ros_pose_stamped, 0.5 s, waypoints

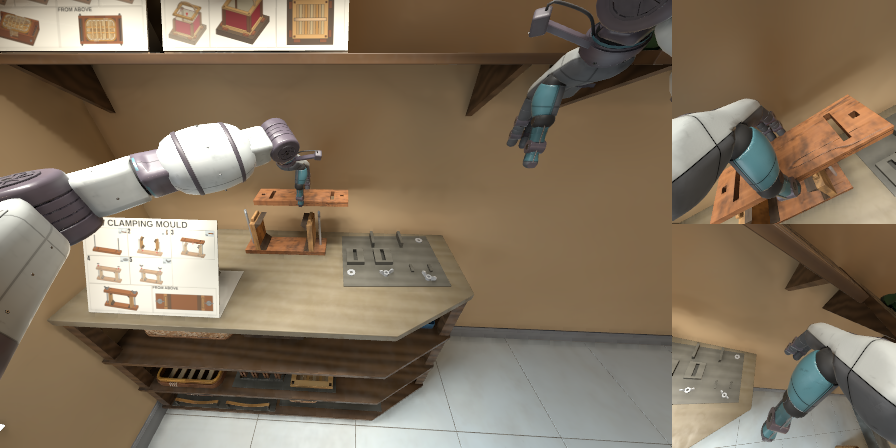R 738 -228 501, 0 0 -100, 98 -17 0, 119, tips 21 -14 152, 30 130 154, 6 130 155. L 851 323 263, 4 0 -100, -97 -22 -4, 84, tips 22 -9 153, 30 -113 155, 6 -114 154. Camera 191 23 639, 79 21 -58, 26 -97 0
right_pose: {position: {x: 0.7380, y: -0.2282, z: 0.5008}, orientation: {x: -0.766, y: -0.643, z: 0.000, w: 0.001}}
right_gripper: {position: 0.1190}
right_thumb: {thumb_x: 0.0213, thumb_y: -0.0136, thumb_z: 0.1519}
right_index: {index_x: 0.0299, index_y: 0.1296, index_z: 0.1536}
right_middle: {middle_x: 0.0058, middle_y: 0.1303, middle_z: 0.1545}
left_pose: {position: {x: 0.8514, y: 0.3226, z: 0.2631}, orientation: {x: -0.782, y: 0.622, z: -0.014, w: 0.013}}
left_gripper: {position: 0.0838}
left_thumb: {thumb_x: 0.0216, thumb_y: -0.0090, thumb_z: 0.1533}
left_index: {index_x: 0.0302, index_y: -0.1129, index_z: 0.1545}
left_middle: {middle_x: 0.0058, middle_y: -0.1136, middle_z: 0.1544}

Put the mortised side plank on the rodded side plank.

right_pose: {position: {x: 0.7375, y: -0.2284, z: 0.5012}, orientation: {x: -0.766, y: -0.643, z: 0.000, w: 0.000}}
right_thumb: {thumb_x: 0.0212, thumb_y: -0.0135, thumb_z: 0.1519}
left_pose: {position: {x: 0.8138, y: 0.4685, z: 0.2288}, orientation: {x: -0.782, y: 0.623, z: -0.011, w: 0.016}}
left_gripper: {position: 0.0692}
left_thumb: {thumb_x: 0.0235, thumb_y: -0.0411, thumb_z: 0.1498}
left_index: {index_x: 0.0299, index_y: -0.0903, index_z: 0.1542}
left_middle: {middle_x: 0.0060, middle_y: -0.1030, middle_z: 0.1542}
